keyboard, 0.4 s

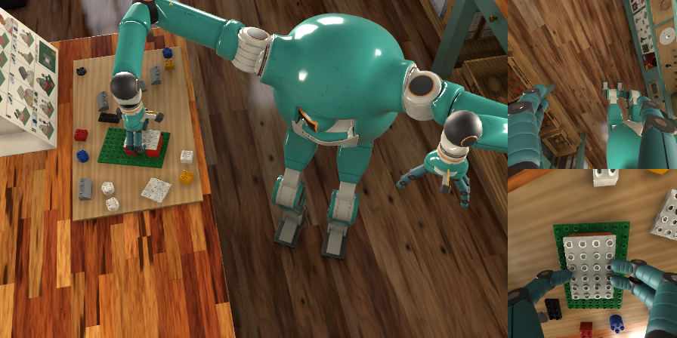R -342 1297 985, 1 100 3, -11 3 -99, 49, tips 0 -35 129, 12 31 129, -12 31 129. L 403 1126 696, 0 100 -1, -96 0 29, 126, tips 0 75 145, 12 -74 147, -12 -74 147. Base. Camera 2158, -1 83 56, 100 1 0

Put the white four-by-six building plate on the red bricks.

R> f1 k2 x15 thumb 0 -2 1
